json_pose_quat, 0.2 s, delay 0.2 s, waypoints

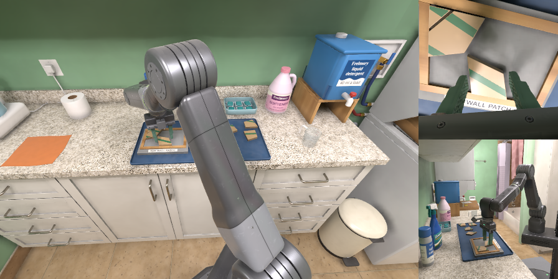R 313 551 923, 0 0 -100, 80 -59 0, 55. Camera -100 49 1466, 62 41 -67, 55 -84 0
{"arm": {"position": [0.313, 0.551, 0.923], "rotation": [0.000, -0.893, -0.450, -0.001], "gripper": 0.055}}

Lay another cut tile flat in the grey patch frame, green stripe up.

{"arm": {"position": [0.364, 0.510, 0.935], "rotation": [-0.001, -0.957, -0.289, 0.000], "gripper": 0.070}}
